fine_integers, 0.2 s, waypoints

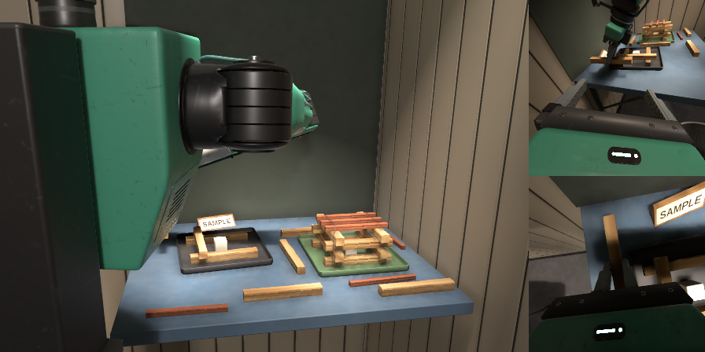R 603 68 75, 44 12 -89, 27 -96 0, 21. L 446 243 112, 57 -79 -24, -81 -49 -30, 110. Base. Camera -540 -313 510, 96 8 -25, 8 -100 0
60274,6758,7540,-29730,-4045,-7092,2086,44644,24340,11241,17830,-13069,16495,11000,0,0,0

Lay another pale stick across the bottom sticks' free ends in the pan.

60060,4281,8587,-29769,-3905,-7116,0,44645,24368,11229,17831,-13085,16501,11000,-25,8,-1
